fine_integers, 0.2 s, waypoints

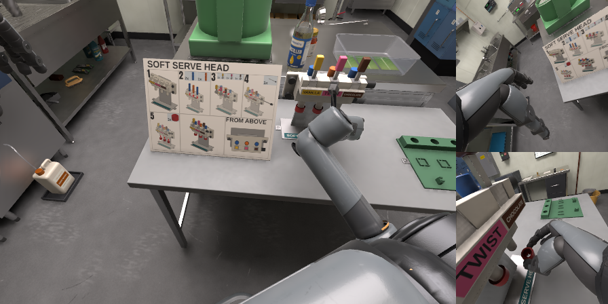R 443 -553 104, 70 -33 -64, -50 -86 -10, 13, tips 16 26 123, 25 65 125, 6 45 63, -14 43 56. L 484 134 391, -4 6 -100, -98 19 5, 96, tips 17 13 122, 29 -106 123, 6 -107 125, -18 -107 121. Base. Head -24 50. Camera 121 -32 554, 59 -26 -76, -41 -91 0
44296,-55324,10351,26186,-7734,12737,1292,1634,2568,12330,2514,6499,12477,560,4520,6326,-1357,4288,5602,48373,13445,39150,-19933,24202,1151,9600,1687,1265,12195,2906,-10599,12349,560,-10691,12459,-1799,-10702,12099,0,0,0,-4203,8645

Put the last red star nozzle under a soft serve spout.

44504,-55382,10387,26217,-7709,12794,0,1988,3527,12108,2414,5501,12177,560,4501,6385,-1346,4292,5594,48362,13465,39155,-20073,24078,1175,9600,1684,1264,12196,2906,-10599,12349,560,-10691,12459,-1799,-10702,12099,2,0,2,-4114,8645
